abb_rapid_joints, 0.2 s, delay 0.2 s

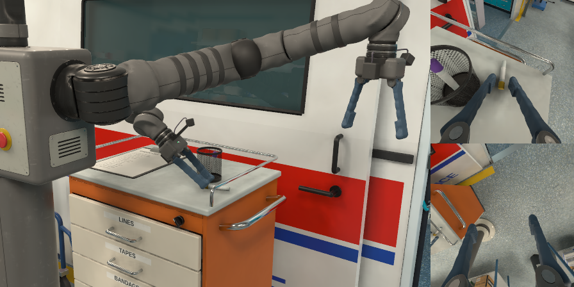R joints 99 21 71 64 36 138 61, 412 -716 1134, 0 0 -100, -35 -94 0, 124. L joints 89 6 -111 97 -128 28 -153, 462 -242 907, 15 -73 -67, -98 -21 0, 32. Camera -664 -887 1351, 85 46 -25, 48 -88 2
T_ROB_R: MoveAbsJ [99.3,21.4,70.5,64.0,36.3,138.4,61.0], vmax, fine, tool0;
T_ROB_R: g_MoveTo 124.0;
T_ROB_L: MoveAbsJ [88.7,5.8,-111.5,97.2,-127.8,27.7,-152.6], vmax, fine, tool0;
T_ROB_L: g_MoveTo 31.8;

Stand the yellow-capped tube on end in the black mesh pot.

T_ROB_L: MoveAbsJ [88.0,5.5,-111.6,96.7,-128.4,27.4,-152.5], vmax, fine, tool0;
T_ROB_L: g_MoveTo 8.8;
